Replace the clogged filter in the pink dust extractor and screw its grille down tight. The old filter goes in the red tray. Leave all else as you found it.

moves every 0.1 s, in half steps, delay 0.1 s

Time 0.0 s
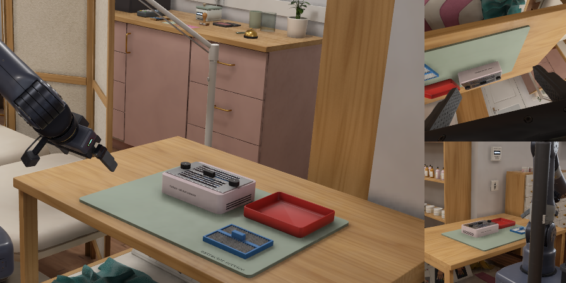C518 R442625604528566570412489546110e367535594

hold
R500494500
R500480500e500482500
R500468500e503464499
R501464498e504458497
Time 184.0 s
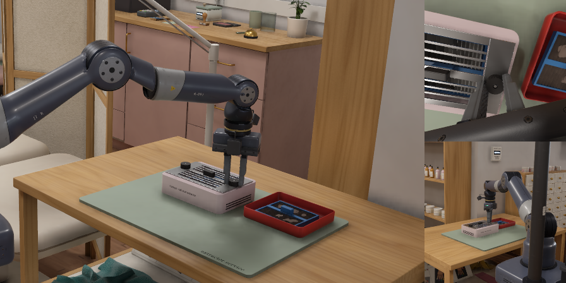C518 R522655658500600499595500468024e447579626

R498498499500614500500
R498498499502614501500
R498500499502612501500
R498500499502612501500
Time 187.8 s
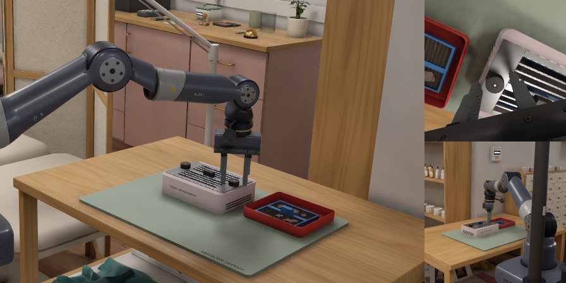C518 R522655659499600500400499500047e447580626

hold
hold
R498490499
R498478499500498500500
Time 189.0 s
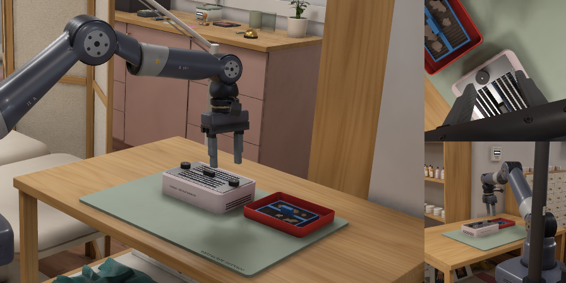C518 R516641654511598486421500439060e438566626

R472474485486416481500
R473472487488416480500
R472472489492414477500
R471472491496416475500
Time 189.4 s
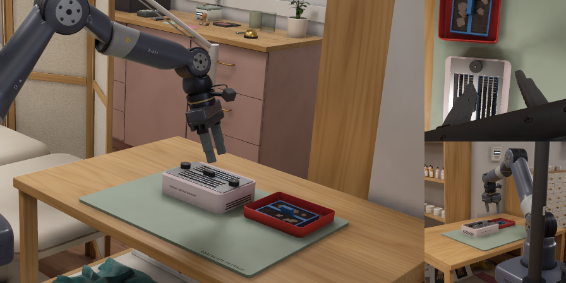C518 R510636651534594490473500404060e424550621

R473474492500418475500
R474476493503426479500
R481480494502442483500
R487486495501462489500
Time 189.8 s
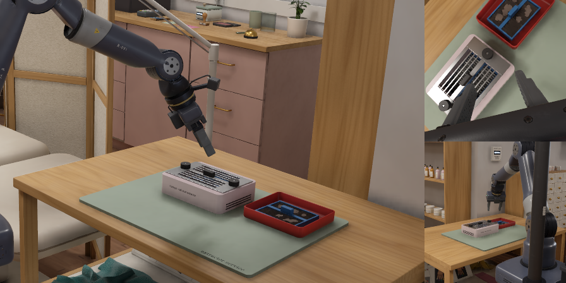C518 R504631650548587515530500405060e412539611

R492494498501482494500
hold
hold
hold
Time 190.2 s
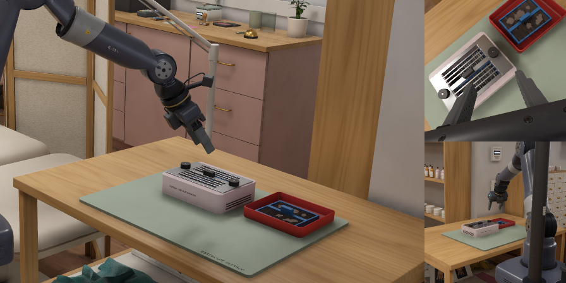C518 R503630650549584521541499409060e408537608

hold
hold
hold
hold
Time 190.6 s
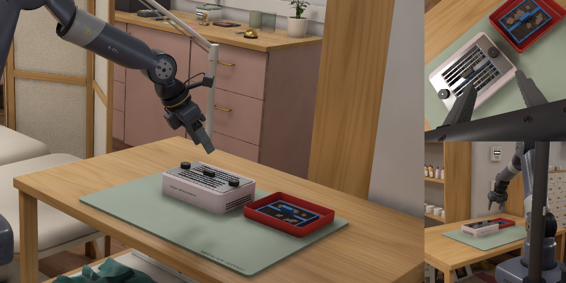C518 R503630650549585521541499409060e409537608

hold
hold
hold
hold
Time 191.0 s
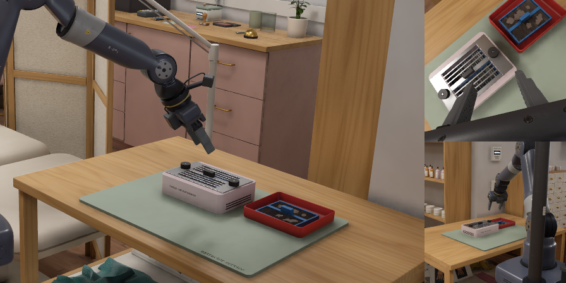C518 R503630650549585521541499409060e409537608

done
